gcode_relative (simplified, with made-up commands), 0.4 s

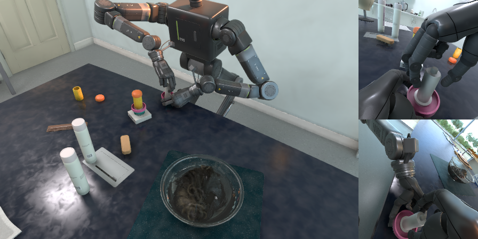R 343 62 91, 0 -2 -100, 24 97 -2, 38, tips 15 21 124, 24 73 126, 6 74 125, -10 40 65, -22 39 59. L 346 65 20, 2 -79 -61, -100 0 -3, 50, tips 16 -12 124, 24 -79 125, 7 -75 124, -10 -43 56, -22 -42 51. Base. Camera 1103 758 765, -59 -48 -65, -64 77 1

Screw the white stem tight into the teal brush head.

T1 G91 G1 X0.7 Y0.7 Z0.3 A0.4 B0.2 C26.7 S38.0
T2 G91 G1 X0.0 Y0.0 Z0.0 A0.0 B0.0 C0.0 S35.3
